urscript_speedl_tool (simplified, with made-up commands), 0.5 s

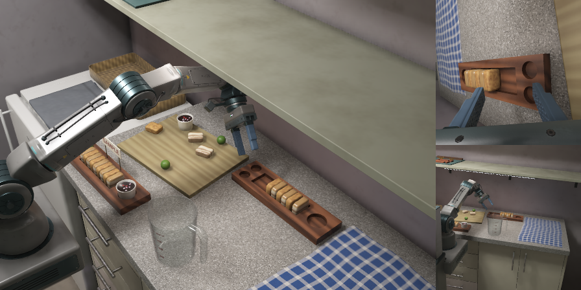R 87 880 1162, 25 70 -67, -46 69 56, 64. Base. Camera 979, 0 60 80, 100 0 0

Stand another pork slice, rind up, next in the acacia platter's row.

speedl(in_tool([0.025, 0.063, -0.075, -0.19, 0.29, 1.47]), a=5)
rq_move(106)
set_base([0.000, 0.000, 0.000])
